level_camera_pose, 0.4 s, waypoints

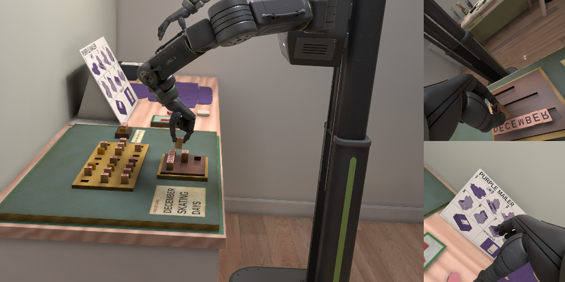R -126 243 2006, 0 100 0, -100 0 0, 81, tips 13 -10 103, 18 89 104, 3 90 105, -11 90 102, -24 88 86. L -61 443 1412, -12 99 -4, -95 -12 -30, 7, tips 13 -25 104, 13 -51 105, 6 -38 53, -9 -35 47, -18 -35 43. Base. Camera 1343, 2 30 95, 100 -6 0
R469561751500600500400500500081t500500500i500500500m500500500r500500500l500500500 L485611603488599496405488470007t500500500i500500500m500500500r500500500l500500500 B500500500

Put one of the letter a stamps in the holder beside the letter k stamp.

R469561752500600500400500500081 L488616603500600500400500500000t501489497i501511496l500501501
